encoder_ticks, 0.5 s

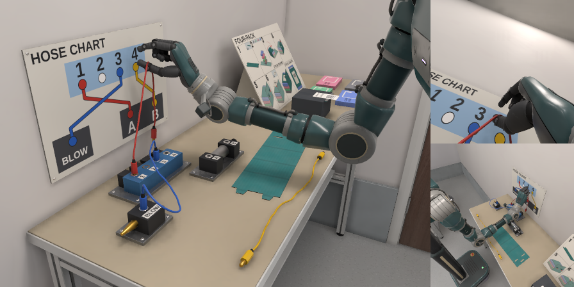R joints 13 6 6 85 -13 35 24, 658 -209 292, 99 12 8, -8 -1 100, 8, tips 16 30 125, 15 62 126, 7 44 75, -10 40 66, -22 39 59. Torso joints 818. Base. Camera 232 612 488, 26 -87 -43, -96 -29 0
2197,2122,2117,3019,1898,2442,2324,8,16,30,125,15,62,126,7,44,75,-10,40,66,-22,39,59,818,0,0,2048

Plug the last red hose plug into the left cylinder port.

2149,2196,2182,3009,1911,2476,2386,3,14,36,124,15,62,125,7,44,75,-10,40,66,-21,39,58,818,0,0,2048
